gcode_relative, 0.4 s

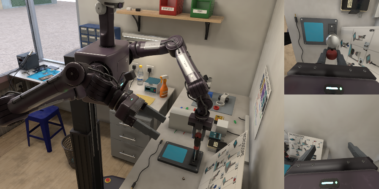R 399 -441 527, 90 -6 -42, 2 -98 19, 110. L 537 -29 210, 2 5 -100, 98 -19 1, 31. Base. Camera 484 -969 904, -22 86 -46, 96 27 3

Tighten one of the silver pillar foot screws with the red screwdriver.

T1 G91 G1 X0.2 Y-0.3 Z-0.2
T2 G91 G1 X0.4 Y0.0 Z-0.2 A-0.6 B2.4 C-46.3 S21.7
